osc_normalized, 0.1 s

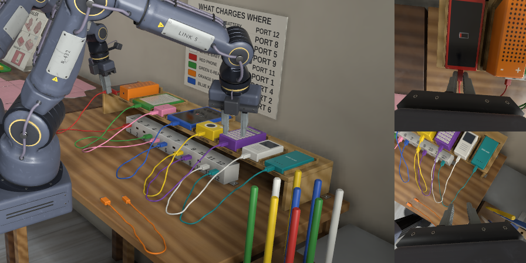R 443 -445 263, 28 20 -94, 57 -82 0, 30. L 617 405 117, 21 0 -98, 0 -100 0, 13. Base. Camera -403 -1260 696, 62 70 -35, 76 -65 5

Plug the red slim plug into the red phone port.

[0.000, 0.000, 0.000, 0.000, 0.000, 0.000, 0.45, 0.000, 0.000, 0.000, 0.000, 0.000, 0.000, 0.55, 0.000, 0.000, 0.000]
